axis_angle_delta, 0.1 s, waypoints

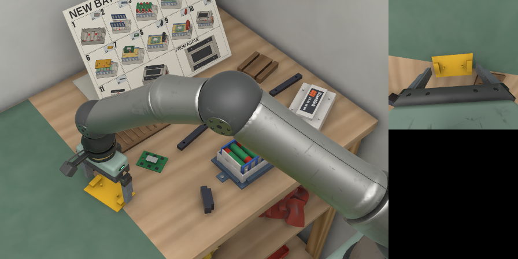R 595 272 30, 0 0 -100, 97 26 0, 110. Base. Camera -104 582 1065, 51 -41 -75, -63 -78 0

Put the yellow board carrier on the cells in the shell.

position: 0.0 0.0 -1.1; rotation: 0.12 -0.48 0.87 0.5; gripper: 11.0
base: 0.0 -0.1 0.0
